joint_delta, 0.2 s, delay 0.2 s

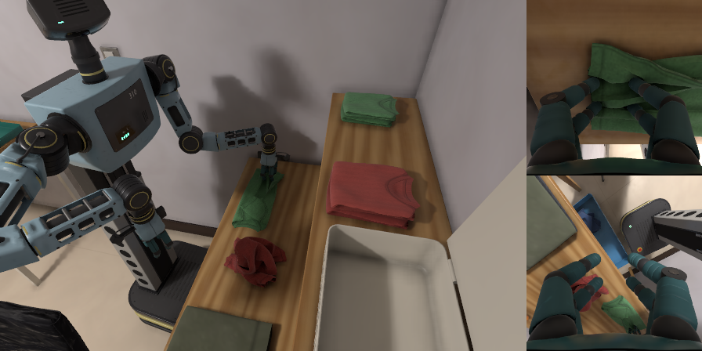R joints 62 80 -80 144 -104 84 91, 286 -234 226, -5 3 -100, -89 44 5, 33, tips 18 -24 131, 19 25 131, -19 24 131, -19 -24 131. L joints 12 -8 29 85 -12 -92 67, 426 350 19, 0 0 -100, 8 -100 0, 36, tips 18 26 131, 19 -26 131, -19 -26 131, -19 26 131. Torso joints 809. Base. Camera 758 -587 921, -27 69 -67, 95 32 -5

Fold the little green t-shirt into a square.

R500499500499501501500499i500500500m500500500r500500500 L499499500496500505501494t500495500i500504500m500504500r500495500 B500500500
